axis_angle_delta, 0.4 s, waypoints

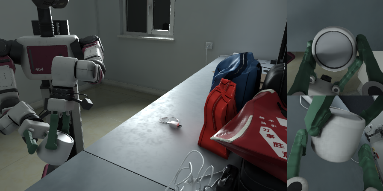R 651 59 908, 83 51 -23, 54 -63 55, 100. L 657 87 937, 32 -16 -93, 90 -25 36, 79. Camera 1240 195 1291, -90 22 -36, 24 97 1

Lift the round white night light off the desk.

right position: 0.7 0.4 -0.2; rotation: -0.19 -0.76 -0.62 0.1
left position: 0.0 0.0 0.1; gripper: 7.0
